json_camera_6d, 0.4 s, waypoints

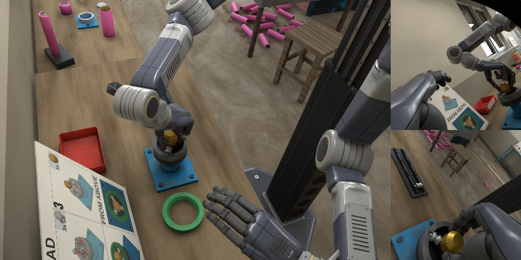R -64 17 813, -6 66 75, 62 -56 55, 30, tips 16 24 125, 25 69 125, 6 68 125, -10 43 56, -22 42 51. L 73 170 597, -57 0 82, 53 76 37, 96, tips 15 26 114, 21 -121 115, 4 -121 116, -13 -121 112, -29 -118 92. Base. Camera 761, 6 -66 -75
{"right": {"position": [-0.064, 0.017, 0.813], "rotation": [-0.780, -0.500, 0.376, 0.622, -0.560, 0.548], "gripper": 0.030, "thumb": [0.016, 0.024, 0.125], "index": [0.025, 0.069, 0.125], "middle": [0.006, 0.068, 0.125], "ring": [-0.010, 0.043, 0.056], "little": [-0.022, 0.042, 0.051]}, "left": {"position": [0.073, 0.170, 0.597], "rotation": [0.627, -0.646, 0.435, 0.532, 0.763, 0.367], "gripper": 0.096, "thumb": [0.015, 0.026, 0.114], "index": [0.021, -0.121, 0.115], "middle": [0.004, -0.121, 0.116], "ring": [-0.013, -0.121, 0.112], "little": [-0.029, -0.118, 0.092]}, "base": [0.000, 0.000, 0.000]}

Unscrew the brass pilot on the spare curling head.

{"right": {"position": [-0.065, 0.017, 0.812], "rotation": [-0.779, -0.506, 0.371, 0.624, -0.560, 0.545], "gripper": 0.043, "thumb": [0.016, 0.015, 0.125], "index": [0.025, 0.077, 0.126], "middle": [0.006, 0.078, 0.125], "ring": [-0.010, 0.042, 0.058], "little": [-0.022, 0.041, 0.052]}, "left": {"position": [0.073, 0.170, 0.597], "rotation": [0.627, -0.646, 0.434, 0.532, 0.763, 0.367], "gripper": 0.096, "thumb": [0.015, 0.027, 0.114], "index": [0.022, -0.121, 0.115], "middle": [0.004, -0.121, 0.116], "ring": [-0.013, -0.121, 0.112], "little": [-0.029, -0.118, 0.092]}, "base": [0.000, 0.000, 0.000]}
